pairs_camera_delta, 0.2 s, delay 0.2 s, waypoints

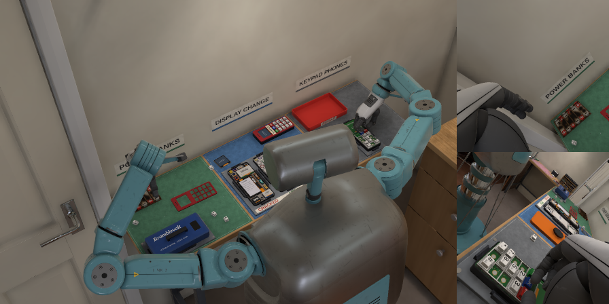R 477 -78 2094, 1 71 71, -85 38 -37, 5, tips 18 32 107, 18 61 108, 7 43 73. L -223 73 1598, 4 67 74, 53 61 -58, 96, tips 15 12 123, 21 -106 124, 4 -106 125. Base. Camera 1551, -4 -67 -74

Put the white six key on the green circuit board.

R: position x=-15 y=+2 z=-14 grip=+1 thumb thumb_x=+0 thumb_y=+0 thumb_z=+0 index index_x=+0 index_y=+1 index_z=+0 middle middle_x=+0 middle_y=+0 middle_z=+0 | L: position x=+0 y=+0 z=+0 | base forward=+0 left=+0 turn_left=+0.0
